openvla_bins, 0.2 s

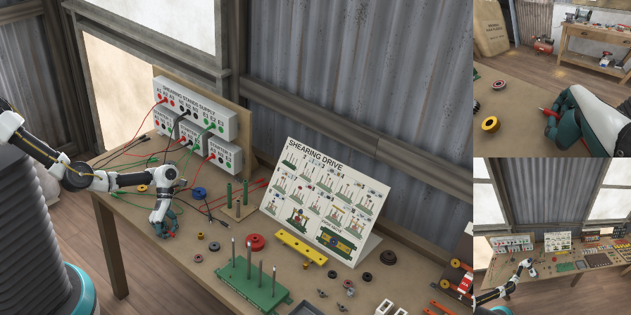R -234 283 1770, 38 88 27, -62 46 -63, 1, tips 18 35 105, 19 57 107, 7 44 65, -10 41 58, -21 40 52. Base. Camera 1271, 0 -81 -59

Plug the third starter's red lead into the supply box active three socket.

130 115 121 128 119 122 0 128 128 128 128 128 128 128 128 128 128 129 127 128 128 128 128 128 128
